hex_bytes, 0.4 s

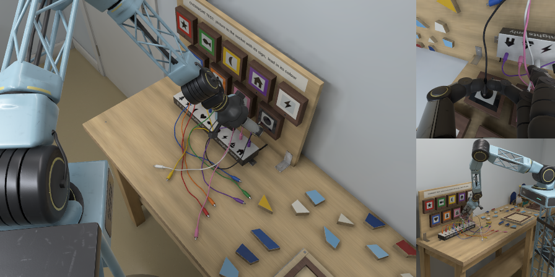R 149 996 783, 62 78 5, -53 37 76, 3, tips 0 -15 159, 30 95 176, 0 12 161, -30 94 177. Base. Camera 1156, 0 80 60, 100 0 0

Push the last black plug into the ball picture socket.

8CA8BE98C7C79E3721FFF8008008008007F480C80080D8108007F0801800800800
